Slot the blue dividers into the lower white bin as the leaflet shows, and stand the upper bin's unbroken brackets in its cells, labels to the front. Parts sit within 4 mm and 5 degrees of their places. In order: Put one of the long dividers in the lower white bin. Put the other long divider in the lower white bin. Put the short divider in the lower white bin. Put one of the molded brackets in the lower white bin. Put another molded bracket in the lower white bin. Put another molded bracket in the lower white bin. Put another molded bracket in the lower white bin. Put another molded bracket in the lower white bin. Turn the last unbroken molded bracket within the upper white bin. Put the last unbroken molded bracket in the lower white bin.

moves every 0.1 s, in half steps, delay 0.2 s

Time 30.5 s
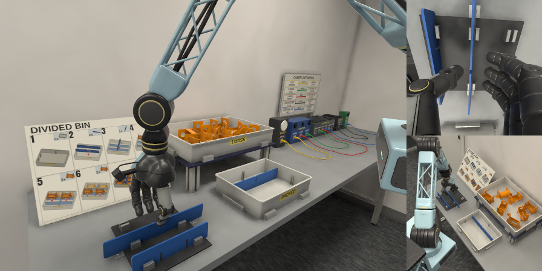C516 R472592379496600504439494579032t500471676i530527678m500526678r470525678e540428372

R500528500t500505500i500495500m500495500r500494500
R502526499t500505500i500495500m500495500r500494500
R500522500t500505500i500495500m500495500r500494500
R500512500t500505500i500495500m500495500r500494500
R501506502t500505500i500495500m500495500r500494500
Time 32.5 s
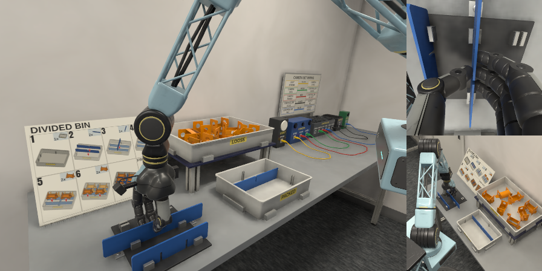C516 R472599379496600505439494579000t500488675i530509677m500509677r470508678e537432372

R515420509
R530418520
R559436538
R589458556500500500500
R607480568
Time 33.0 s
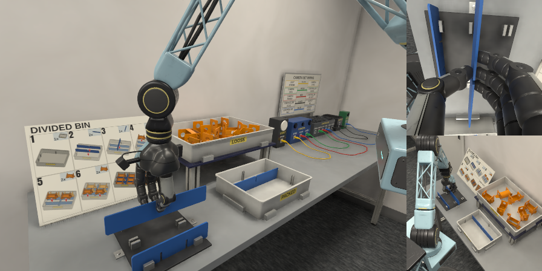C516 R477581382495600505439494579000t500488675i530509677m500509677r470508678e549417375

R616492573498500501500
R617500572
R620500573500500500500
R619498571500500500500
R617498572
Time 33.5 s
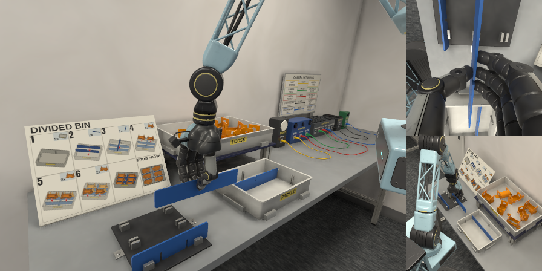C516 R510577403494600504439493579000t500488675i530509677m500509677r470508678e563405388

R616500573500500500500
R614500569
R608500565500502500500
R605500562
R598500561500500500500e551490548
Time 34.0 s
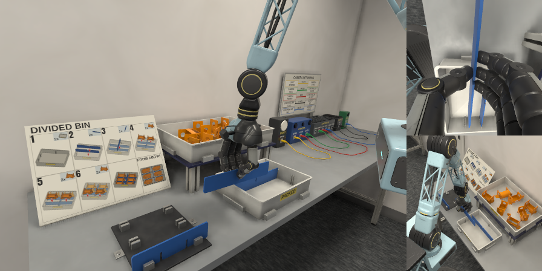C516 R537577420493600504439492579000t500488675i530509677m500509677r470508678e578399404

R591500555e548492542
R579500549500500500500e546494541
R562500539e539496536
R544502527500500500500e526498526
R523508512
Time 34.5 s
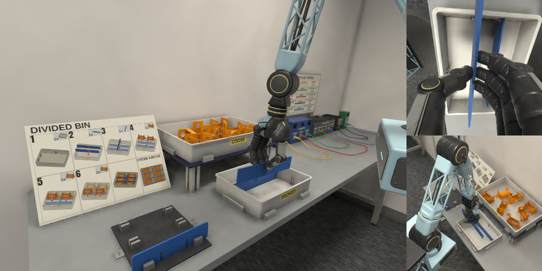C516 R562577435492600504440492579000t500488675i530510677m500509677r470508678e591397417

R506512504
hold
R498502501
R500500500
Rt500524488r500485493
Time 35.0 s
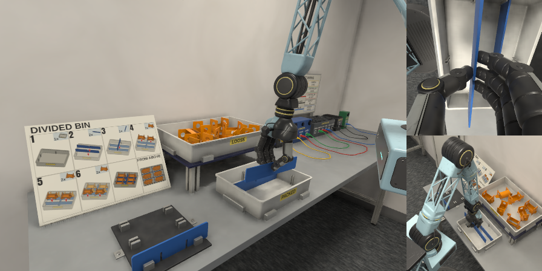C516 R566579438492600504440492579000t500488675i530510677m500509677r470508678e592398420

R500502500
R500504500503498501500
R499508498503496503500
R499510498
R500510500
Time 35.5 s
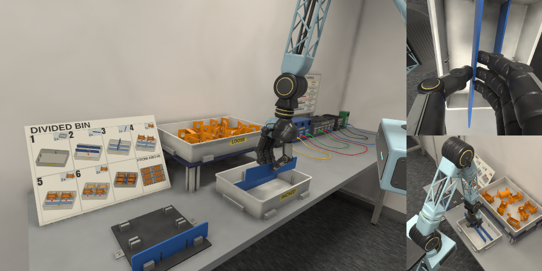C516 R566580438491599505439490578000t500487675i530510678m500509677r470508678e591398421

R500510500
R502510499
R503510501
R501510502
R501508502
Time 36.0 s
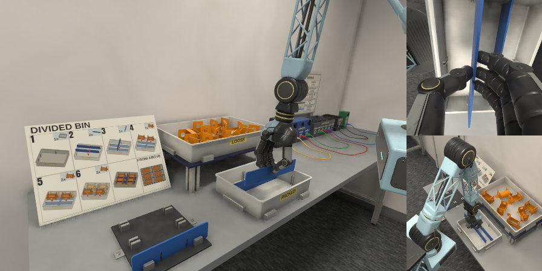C516 R566583438490599506438490578000t500487675i530510678m500509677r470508678e589401423

R503506503
R503506501502500499500
R502508499
R499508498503500497500
R499508498503500497500
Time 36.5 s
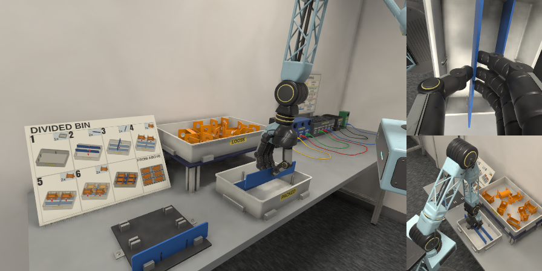C516 R566585438491599506438489578000t500487675i530510678m500509677r470508678e586402424

R497508499503500497500
R497510499503500497500
R497510499
R499512498
R500500500500500500500
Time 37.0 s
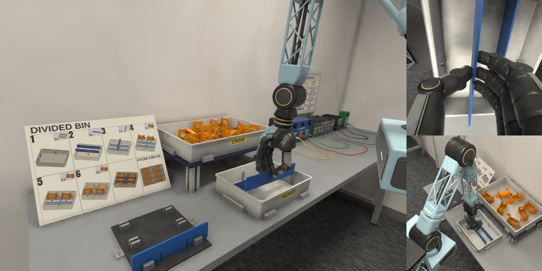C516 R566587438493599508438489578000t500487675i530509677m500509677r470508678e581404422

hold
Rr500484492
hold
hold
hold
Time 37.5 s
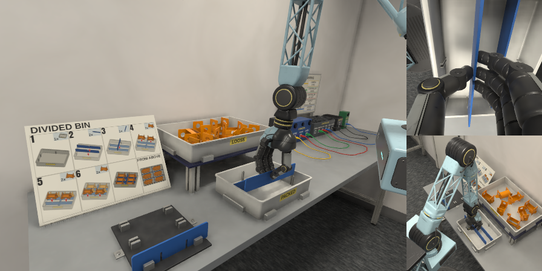C516 R566588438493599508438489578000t500488675i530510678m500509677r470508678e581404422

Ri500486494
R499500498501498497500
R499502498
R499504498
R500504500
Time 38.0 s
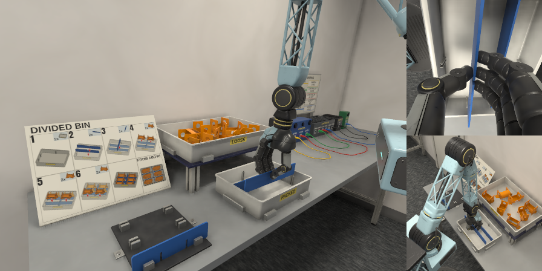C516 R566588438494599508437490577000t500488675i530510678m500509677r470507678e579405421

R500502500502498499500
hold
R499500498500500500500
R500500500
hold
